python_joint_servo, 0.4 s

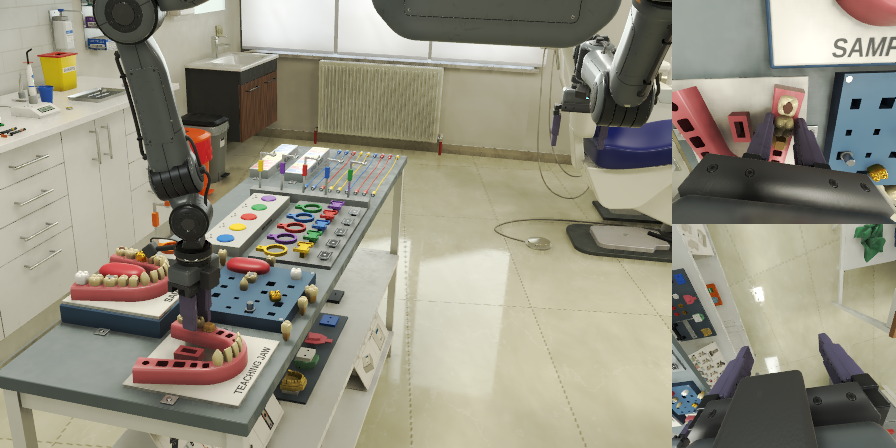R joints 32 -2 -3 69 2 -101 2, 605 -213 305, 0 0 -100, 0 -100 0, 94. L joints -39 66 -43 88 -5 -17 -29, 0 485 46, 0 1 -100, 98 -22 0, 30. Torso joints 786. Base. Camera -1032 -28 690, 91 22 -37, 24 -97 3
right.servo_j([0.557, -0.030, -0.061, 1.209, 0.036, -1.768, 0.032])
right.gripper.move(0.094)
left.servo_j([-0.689, 1.153, -0.752, 1.540, -0.083, -0.294, -0.500])
left.gripper.move(0.030)
torso.move(0.786)
base.move(0.000, 0.000, 0.000)

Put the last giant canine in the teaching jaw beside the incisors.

right.servo_j([0.559, -0.029, -0.060, 1.209, 0.036, -1.768, 0.031])
left.servo_j([-0.688, 1.235, -0.757, 1.636, -0.098, -0.327, -0.561])
